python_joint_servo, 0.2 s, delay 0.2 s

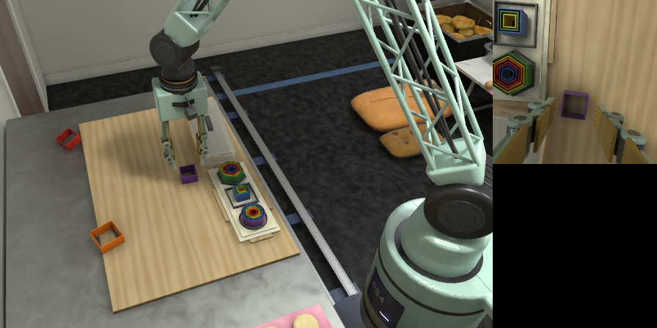R joints 45 29 116 0 35 49, 501 -467 89, 0 0 -100, 100 -6 0, 60. Torso joints 23. Base. Camera 683 443 925, -27 -68 -68, -93 35 1
arm.servo_j([0.779, 0.508, 2.023, -0.005, 0.607, 0.855])
arm.gripper.move(0.060)
torso.move(0.023)
base.move(0.000, 0.000, 0.000)

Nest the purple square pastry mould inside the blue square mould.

arm.servo_j([0.779, 0.549, 2.042, -0.005, 0.546, 0.855])
